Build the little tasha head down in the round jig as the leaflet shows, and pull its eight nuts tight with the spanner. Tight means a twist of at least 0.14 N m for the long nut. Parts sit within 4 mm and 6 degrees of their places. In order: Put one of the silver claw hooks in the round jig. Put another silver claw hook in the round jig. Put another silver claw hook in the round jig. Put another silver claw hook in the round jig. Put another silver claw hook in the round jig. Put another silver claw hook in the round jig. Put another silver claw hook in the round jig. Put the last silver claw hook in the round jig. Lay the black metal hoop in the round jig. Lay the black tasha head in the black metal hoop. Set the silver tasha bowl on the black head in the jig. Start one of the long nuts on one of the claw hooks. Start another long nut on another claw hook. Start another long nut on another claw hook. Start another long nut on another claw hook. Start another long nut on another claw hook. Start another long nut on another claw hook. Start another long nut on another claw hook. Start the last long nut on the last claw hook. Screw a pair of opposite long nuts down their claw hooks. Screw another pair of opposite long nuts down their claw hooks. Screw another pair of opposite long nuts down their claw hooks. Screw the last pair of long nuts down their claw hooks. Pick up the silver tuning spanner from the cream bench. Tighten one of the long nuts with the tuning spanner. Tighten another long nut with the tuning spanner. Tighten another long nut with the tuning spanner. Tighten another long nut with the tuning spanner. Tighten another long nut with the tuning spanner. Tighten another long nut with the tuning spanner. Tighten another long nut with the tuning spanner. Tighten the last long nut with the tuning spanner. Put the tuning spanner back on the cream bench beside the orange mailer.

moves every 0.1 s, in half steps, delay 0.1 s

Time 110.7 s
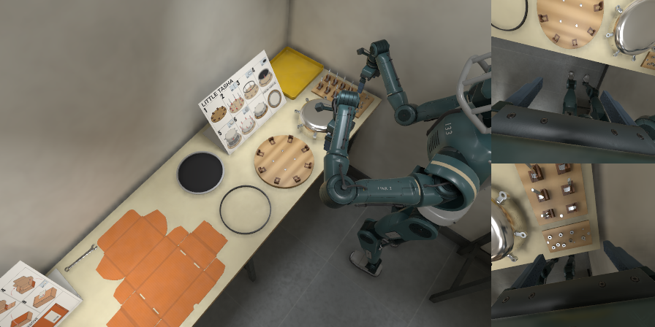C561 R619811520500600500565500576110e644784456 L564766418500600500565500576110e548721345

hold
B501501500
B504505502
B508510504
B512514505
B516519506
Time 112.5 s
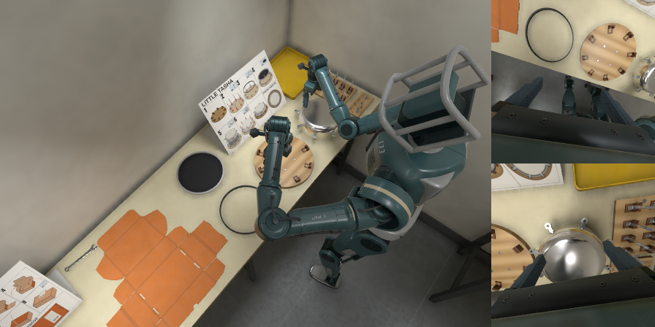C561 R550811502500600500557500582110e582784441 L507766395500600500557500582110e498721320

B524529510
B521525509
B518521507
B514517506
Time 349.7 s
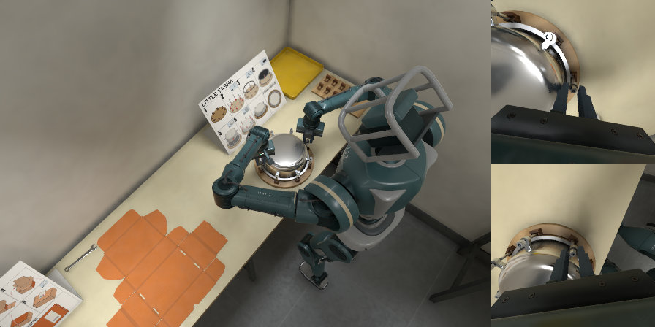C561 R545821450500600500598500482018e613775483 L494820425500600500406500466019e466746357

R500500500500386500500e498472511 L500500500500386500500e500504500
R500500500500386500500 L499500502502386501500
R500500500498386499500 L499500502502386501500
R500500500498386499500 L500502500500386500500
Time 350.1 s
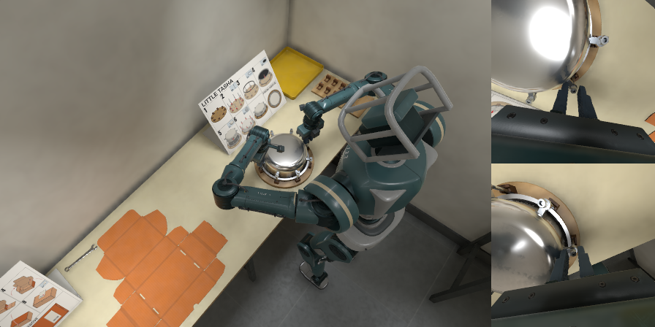C561 R545821450500600500577500564018e612769485 L494820425500600500466500406019e466748357

R500500500500386500500 L501500498500386500500e500502500
R500500500500388500500 L500500500500386500500
R500500500500386500500e496476507 L500500500500386500500
R499500502500386500500 L500500500500386500500
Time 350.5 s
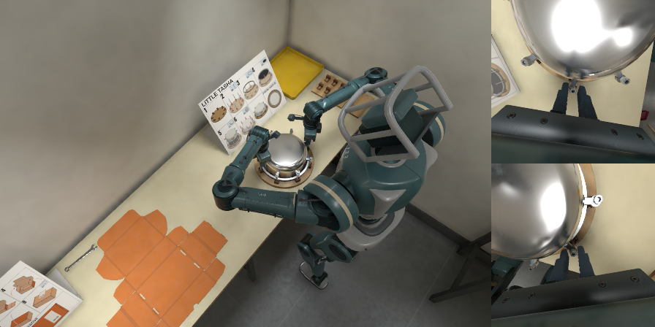C561 R545821450500600500500500600018e612765487 L494820425500600500550500414019e466749357

R500500500498386499500 L500500500500386500500
R500500500498386499500 L500500500500386500500e499504497
R500500500500386500500 L498500499499386502500
R501500498500386500500e495478504 L500500500501386503500
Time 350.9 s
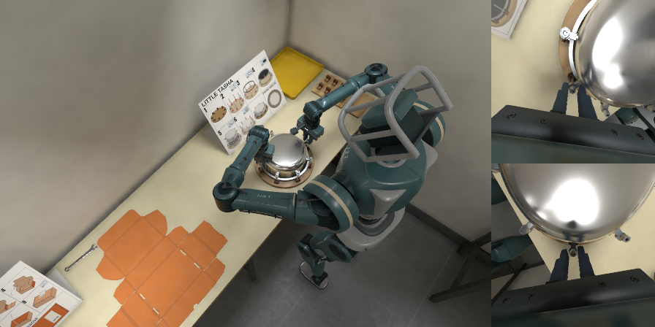C561 R545821451500600500423500564018e611761488 L494821425500600500599500483019e466751356

R498500499500388500500 L502502501502388501500
R500500500500388500500 L500500500500388500500
R500500500498386499500 L498500499500386500500e499504497
R501500498498384499500 L500500500502384501500
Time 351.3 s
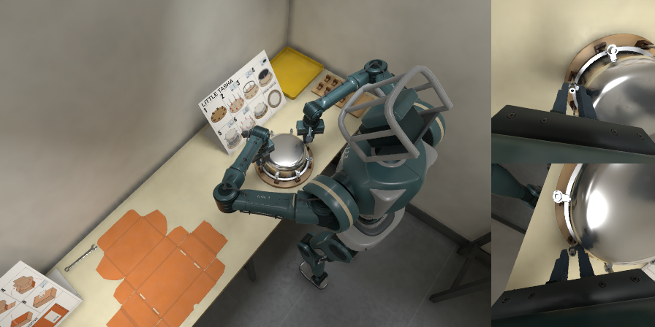C561 R545821451500600500401500484018e610757488 L494821425500600500577501564019e466753356

R500500500499386502500e496480502 L501500503502386501500
R500500500499386502500 L500502500500386500500
R500500500500396500500 L500500500502394501500
R500500500500434500500 L500500500502434501500
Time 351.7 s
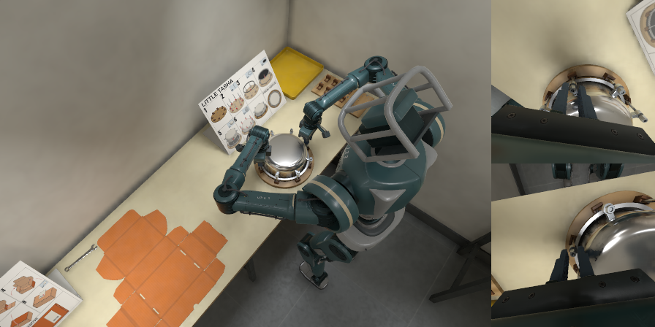C561 R545821451500600500450500414018e609753489 L494821425500600500500500600019e466755356

R500500500500476500500 L500500500500478500500
hold
hold
R500500500500502500482 L500500500500500500482
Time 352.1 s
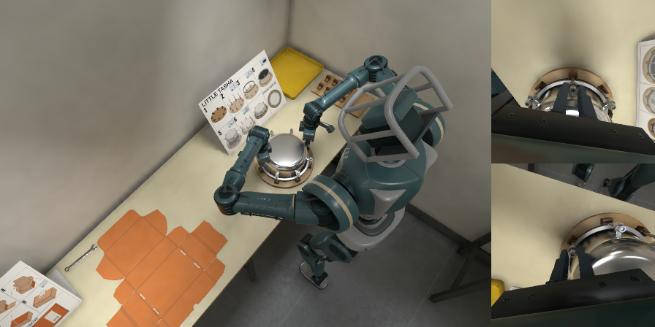C561 R545821450500600500478500403018e609752489 L494821425500600500471500596019e466756355

hold
hold
hold
hold
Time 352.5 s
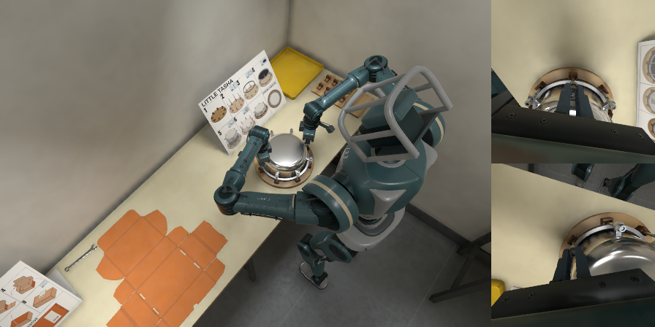C561 R545821450500600500477500403010e609752489 L494821425500600500471500596011e466756355

hold
R499500502500548500500 L500500500500550500500e498492499
R499498502500596500500 L500500500500598500500
R499498502500612500500 L500500500500612500500
R499498502502614501500 L500500500500612500500e497486501
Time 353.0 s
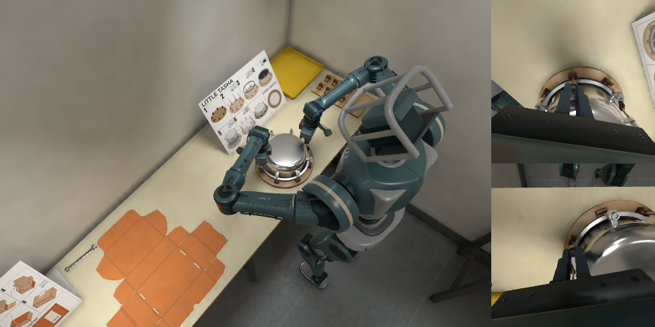C561 R545821451500600500444500417010e609754489 L494821425499600500507500600011e466755355

R499498502503616499500 L500500500500614500500
R499498502501614498500e501510498 L500500500498614499500
R499498502500614500500 L500500500498614499500
R499498502502614501500 L500500500500616500500
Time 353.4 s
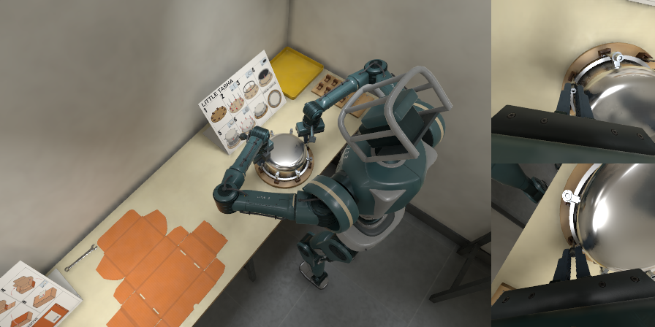C561 R545821451500600500401500489010e610757488 L494821425500600500581500559011e466753356

R501498503502612501500 L500500500500614500500e499488504
R501498503500614500500 L500500500500614500500
R500498500500616500500e502514497 L500500500500614500500
R500498500503614499500 L500500500500614500500
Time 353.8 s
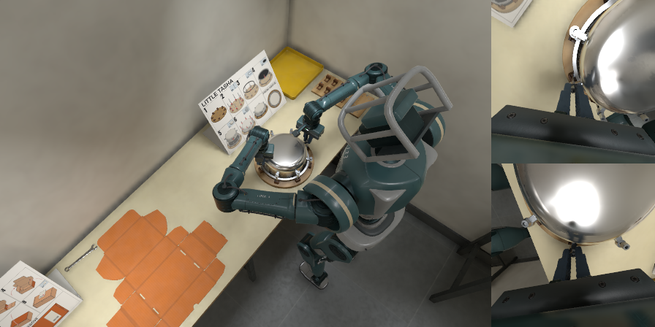C561 R545821451500600500428500569010e611761488 L494821425500600501597500476011e466751356

R500498500503612499500 L500500500499614502500
R500498500500614500500 L502500501499616502500e499490504
R502498501500614500500 L500500500500614500500
R502498501500614500500e503514495 L500500500498614499500
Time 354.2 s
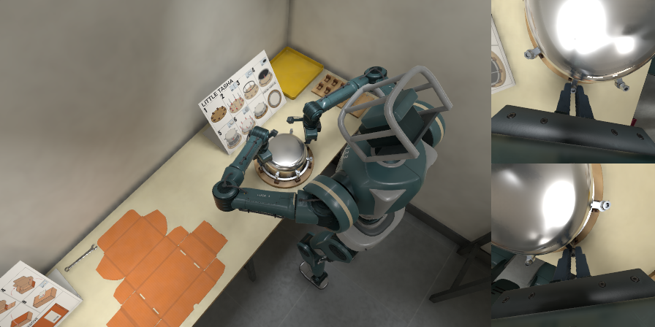C561 R545821451500600500507500600010e612765487 L494821425500600500544501410011e466749357

R500498500502614501500 L500500500500614500500
R500498500502614501500 L502500501500614500500
R500498500500614500500 L500500500500614500500e499488502
R500498500500614500500 L500500500500614500500
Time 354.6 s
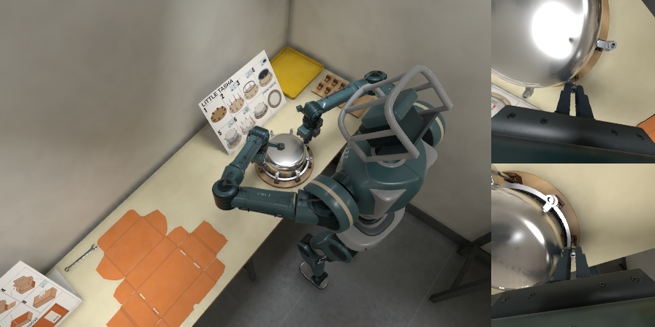C561 R545821451500600500581500559010e612770485 L494821425500600500459500409011e466748357

R500498500502612501500e503518492 L500500500500614500500
R500498500502614501500 L502500501500614500500
R500498500502614501500 L502500501500614500500
R500500500502606501510 L500500500500606500510
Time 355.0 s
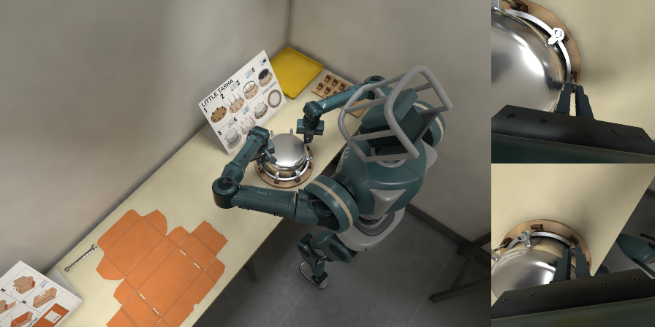C561 R545821451500600500597500476010e613775483 L494821425500600500404500473011e466746358

R498500499500566500508 L500500500500566500508
hold
R500500500 L501500498
hold
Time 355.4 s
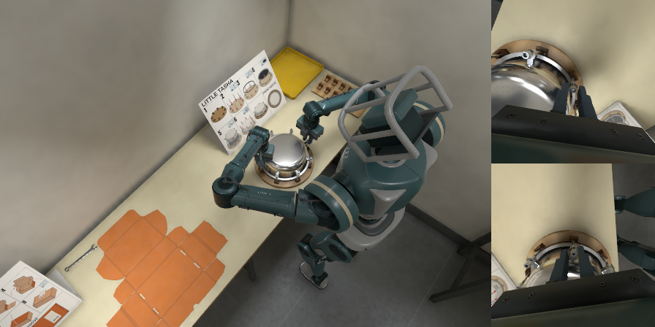C561 R545821451500600500573500431018e613779481 L494821425500600500403499523019e466746358

L500500500500500500500
hold
hold
R500500500500452500500e501482510 L500500500500452500500e500496500
R500500500500404500500 L500500500500402500500
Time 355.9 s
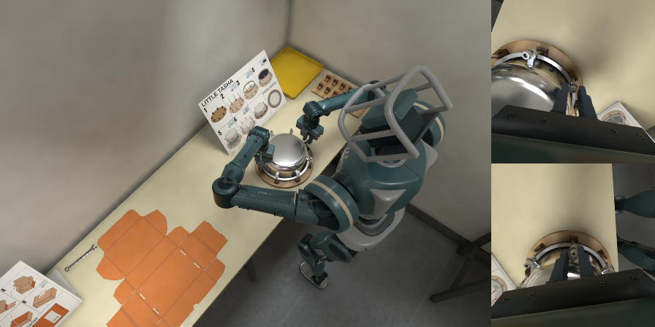C561 R545821451500600500577500436018e613779481 L494821425500600500402500518019e466746358

R500500500500388500500 L501500503503388499500
R500500500498386499500 L499500504503386499500e499502497
R502500501498386499500 L499500502500384500500
R501500498498386499500 L499498502500384500500
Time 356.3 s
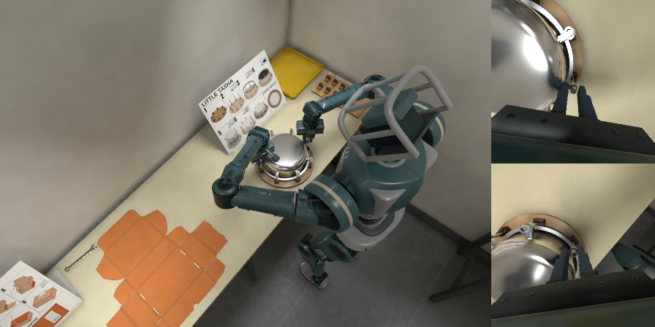C561 R545821451500600500599500515018e613773484 L494821425500600500421500438018e465747357

R500500500500386500500e498474511 L499500502502386501500
R499500502500388500500 L499502504502386501500
R500500500498386499500 L502502501500386500500e499506497
R501500498498386499500 L499500497500388500500
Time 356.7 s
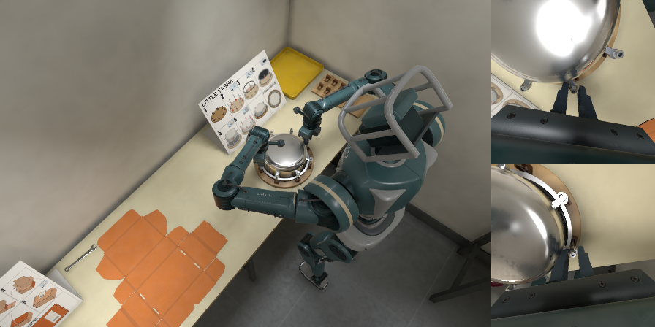C561 R545821451500600501552500585018e612768486 L494821425500600501498501400019e466749357

R500500500500386500500 L498498499500386500500
R499500502500386500500e496476507 L500500500500386500500e501504498
R500500500498386499500 L500500500500386500500
R500500500498386499500 L500500500500386500500
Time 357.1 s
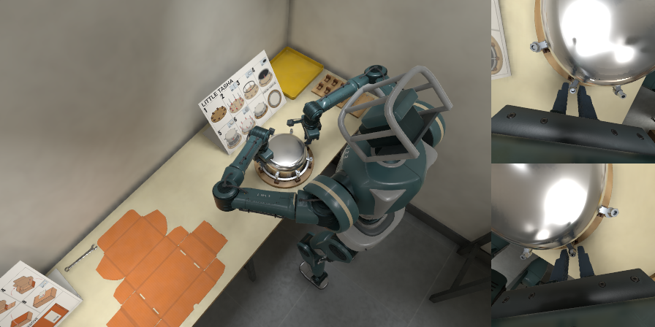C561 R545821451500600500468500595018e611763487 L494821425500600500574500433019e466750356

R500500500500386500500 L500500500500384500500
R500500500500386500500 L500500500502386501500e499502497
R500500500500386500500 L500500500502386501500
R499500502500386500500e495478504 L501500503502384501500
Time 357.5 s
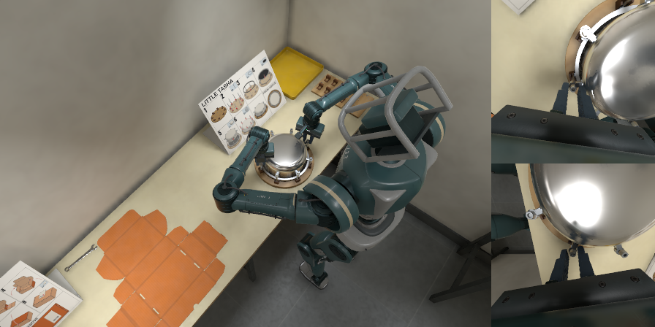C561 R545821451500600500407500536018e611760488 L494821424499600501599500514019e466751356

R500500500498386499500 L500502500500386500500
R500498500498386499500 L500500500501386498500
R501500496500386500500 L500500500501386498500e501508498
R500500500499384502500 L501500503502384501500
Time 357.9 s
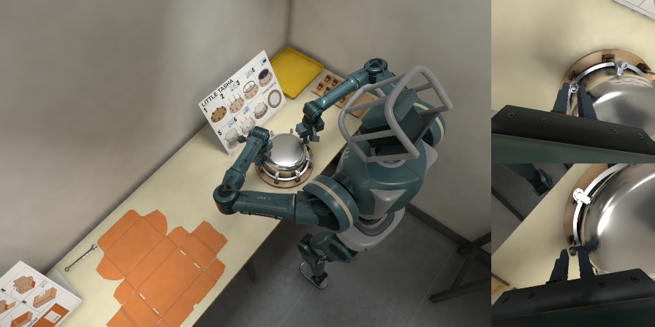C561 R545821451500600500412500453018e610756489 L494821424500600500553500585018e466754355

R499500502498386499500 L501502503500386500500
R500500500498396499500e494482501 L500500500500396500500
R498500499500434500500 L498500499500434500500
R500500500500478500500 L500500500500478500500
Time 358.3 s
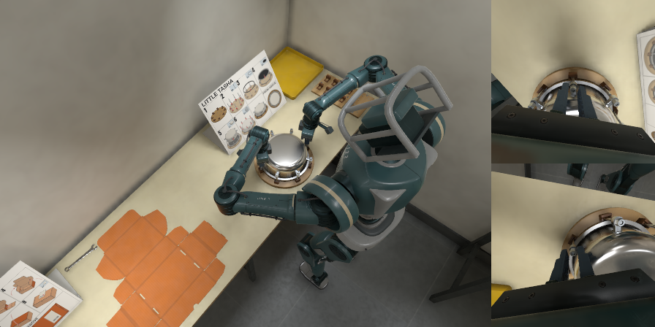C561 R545821451500600500473500404018e609752489 L494821425500600500476500597019e466756355

R502500501500496500500
hold
R500500500500500500482 L500500500502500501482
hold
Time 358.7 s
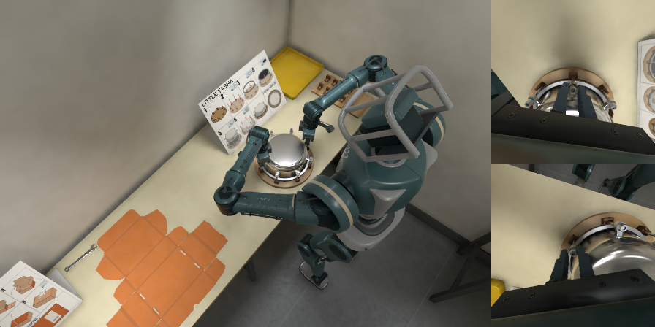C561 R545821451500600500477500403018e609752489 L494821425500600500472500596019e466756355

hold
hold
hold
hold
R500500500502548501500 L500500500500548500500
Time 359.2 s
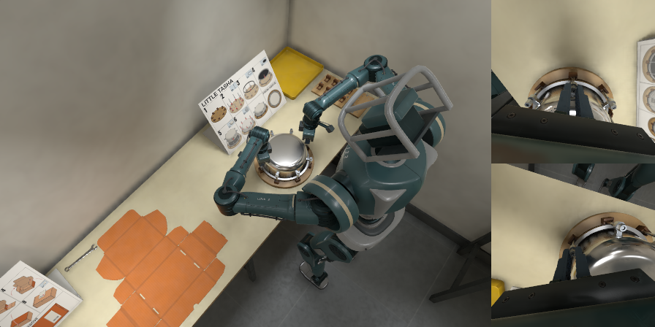C561 R545821451500600500477500403010e609752489 L494821425500600501471499596011e466756355

R500500500502598501500 L500500500500598500500e498486503
R500500500502614501500 L500500500500614500500
R500500500500614500500 L500500500500614500500
R500500500500614500500 L500500500500614500500
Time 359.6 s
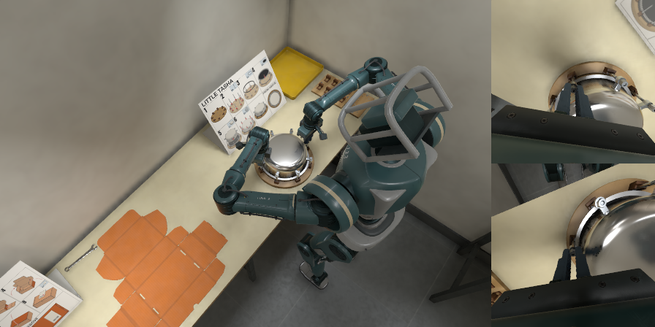C561 R545821451500600500421500439010e609754489 L494821425500600501539499592011e466754355

R500500500502614501500e506510499 L500500500499614502500e498488506
R500500500502612501500 L502500501499614502500
R500500500500614500500 L500500500499614502500
R499500502499614502500 L500500500500614500500e499488502
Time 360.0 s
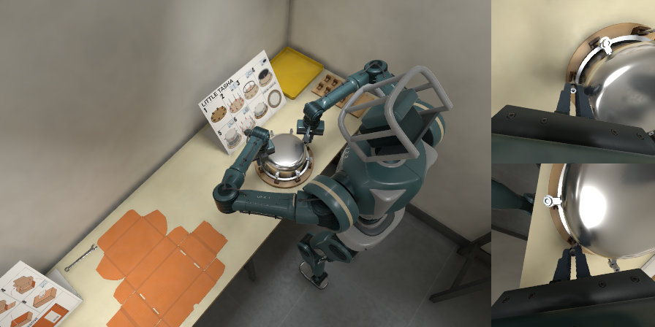C561 R545821451500600501402500521010e610758488 L494821425500600501596500530011e466752355

R499500502499616502500 L500500500500616500500
R500500500500614500500 L500500500499614502500
R500500500502614501500e502514497 L500500500499614502500
R500500500502614501500 L502500501500614500500
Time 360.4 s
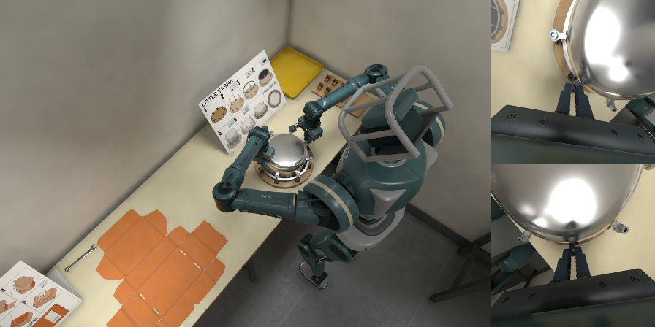C561 R545821451500600500454500589010e611762487 L494821425500600501584501445011e466751356

R500500500500612500500 L502500501500612500500e499486504
R499500502500612500500 L502500501499612502500
R499500502499614502500 L502500501499616502500
R500500500501614503500 L500500500500614500500
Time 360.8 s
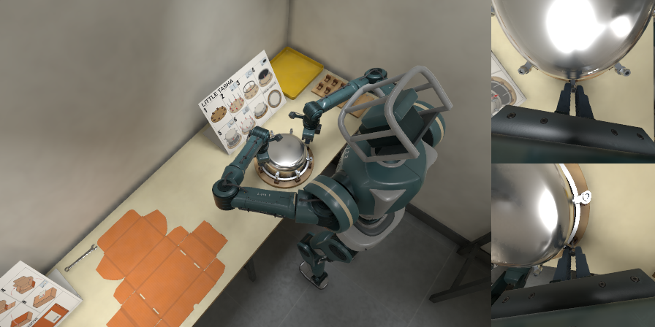C561 R545821451500600500538500593010e612766486 L494821425499600501513501401011e466748357

R500500500502616501500e503516495 L500500500500614500500
R499500502500614500500 L500500500500614500500
R499500502500612500500 L500500500500614500500e501490506
R500500500502614501500 L500500500500614500500
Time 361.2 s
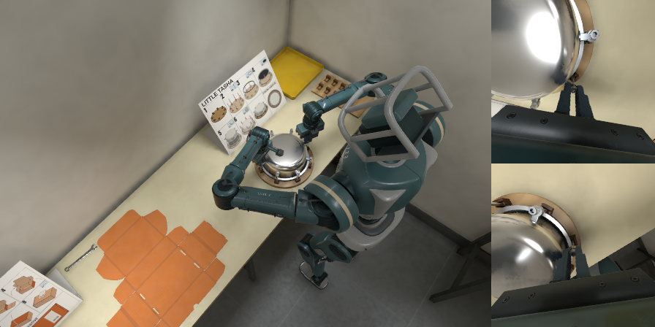C561 R545821451500600500595500531010e613771485 L494821425500600501432500427011e466748357

R500500500502614501500 L502500501500614500500
R499500502501614503500 L502500501500616500500
R499500502501606503510e502522489 L500500500500606500510e501490503
R500500500502566501508 L500500500500566500508
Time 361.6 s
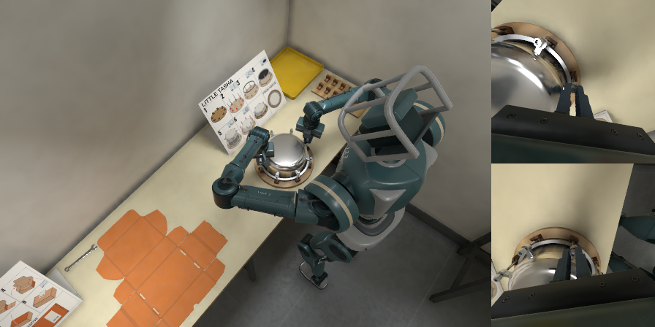C561 R545821451499600500585501447010e613777482 L494821425500600501400500505012e466746357

R500500500500522500500 L500500500500522500500
hold
hold
hold
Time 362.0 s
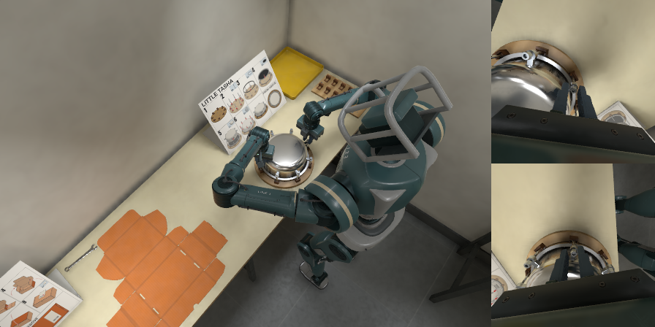C561 R545821451499600500573501432018e613778481 L494821425500600501403500524019e466745358

R500500500500452500500 L500500500500460500500
R500500500500402500500 L500500500500422500500
R500500500500388500500 L499500504503410499500
R500500500500388500500e497472512 L500500507503408499500
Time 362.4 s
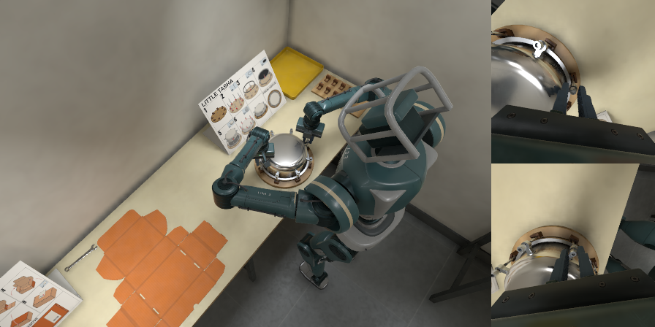C561 R545821451499600500596501473018e613776482 L494821424500600500401500487018e465746357

R502500501501386498500 L499500504500408500500
R501502498499386497500 L500500500500408500500e501498503
R498500499498386499500 L499502502502408501500
R499500502500386500500 L499500504502408501500
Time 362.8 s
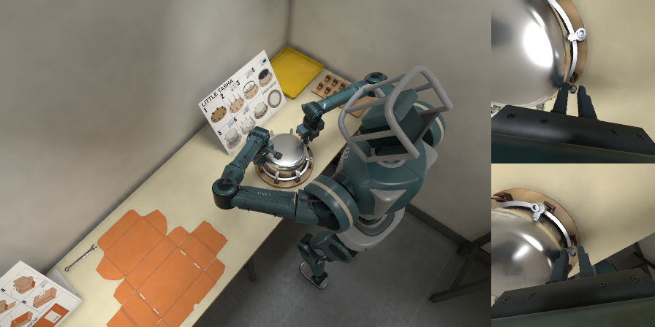C561 R545821450500600500583500556018e613771485 L494821424500600501433500426018e465747357

R501500503500386500500e496472509 L499502504503408499500
R501502498498384499500 L499502504503408499500
R498500499500384500500 L500500500501408498500
R500498500500386500500 L500498500500408500500e500500500
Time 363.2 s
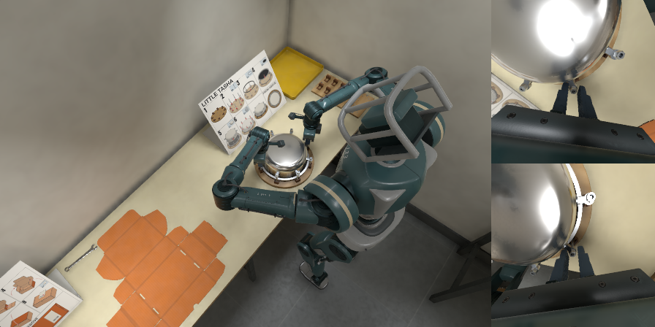C561 R545821451499600500510500599018e612765487 L494821425500600501496501400019e466748357

R500500500501386498500 L498500499500408500500
R500500500501388498500 L500500500500410500500
R500500500500386500500 L500500500501410498500
R500500500500386500500e497476505 L500500500501410498500e500506500
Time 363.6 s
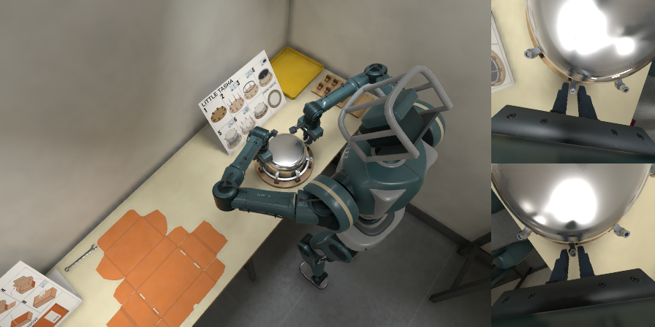C561 R545821451500600500430499572018e611762487 L494821425500600501562501421019e466750356

R500500500500386500500 L499500497500410500500
R500498500500386500500 L500500500500408500500
R500500500500386500500 L500500500500408500500
R500500500500386500500 L500500500501410498500e500500500
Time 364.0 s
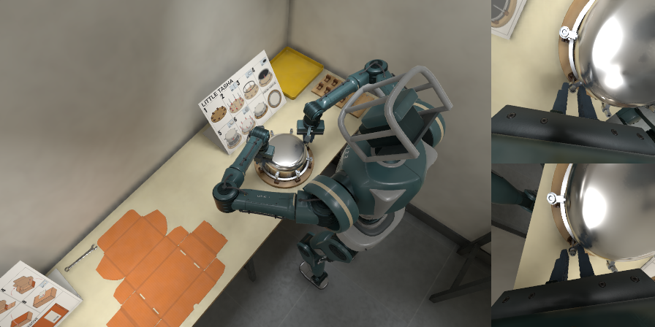C561 R545821451499600501400499493018e610757488 L494821425500600501598501479019e466751356

R499502497501386498500 L501500503503408499500
R500500500501386498500 L499502504500408500500
R499500502498386499500e496480502 L502502501500410500500
R501500498498394499500 L500500500501416498500
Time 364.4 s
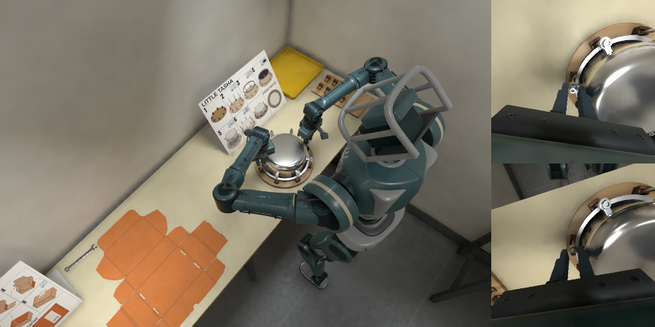C561 R545821451500600501441500419018e609754489 L494821425500600500588500547018e466752356

R499500497500434500500 L500500500501448498500
R500500500500478500500 L499500502500482500500
L501500503
L501500503502500501500
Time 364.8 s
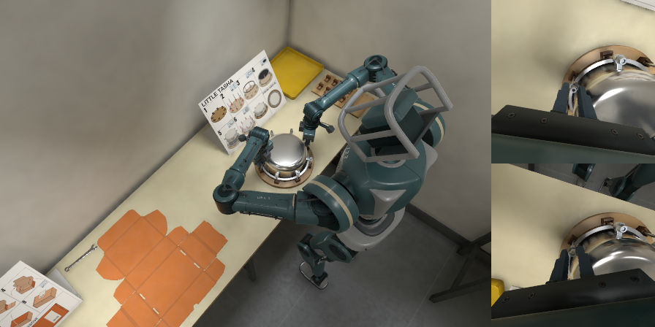C561 R545821451500600500478500402018e609752489 L494821424500600500569500573018e466754355

hold
hold
R499500502500500500482 L501500503500502500482
hold
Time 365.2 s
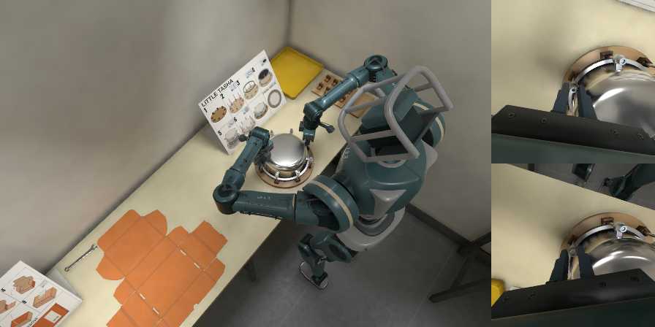C561 R545821451500600500478500403018e609752489 L494821425499600501569500573018e466754355

hold
hold
hold
hold
